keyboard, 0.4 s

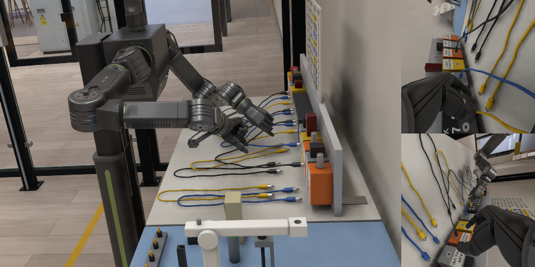R 72 550 1226, 64 76 -4, 11 -3 99, 20, tips 13 17 105, 13 62 106, 5 37 62, -8 34 55, -18 32 50. L 182 653 1557, 62 77 19, -33 3 95, 9, tips 13 -25 104, 13 -56 105, 5 -37 62, -9 -34 55, -18 -33 50. Base. Camera 721, -4 38 93, 100 10 0

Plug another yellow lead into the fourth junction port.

R> x1 L> f5 z2 thumb -1 3 1 index -1 -1 1 middle 0 0 1 ring 0 0 1 little -1 0 1
